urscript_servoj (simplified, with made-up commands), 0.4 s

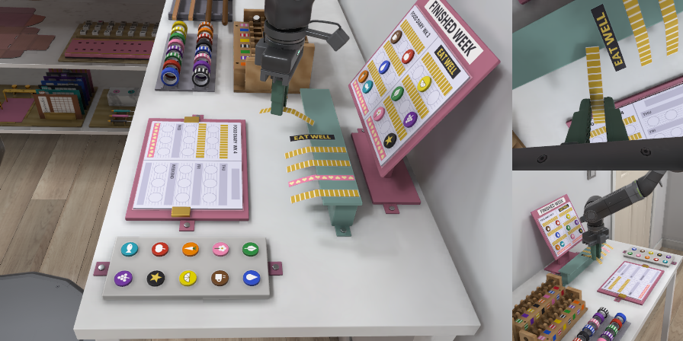R joints -11 54 65 0 61 38, 671 49 109, 0 0 -100, -46 -89 0, 15. Torso joints 479. Camera 482 -629 564, 17 73 -66, 98 -18 5
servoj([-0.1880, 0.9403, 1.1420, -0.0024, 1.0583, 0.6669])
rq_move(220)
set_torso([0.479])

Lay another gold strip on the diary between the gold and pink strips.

servoj([-0.2308, 0.8567, 1.3174, 0.0060, 0.9648, 1.0225])
rq_move(231)
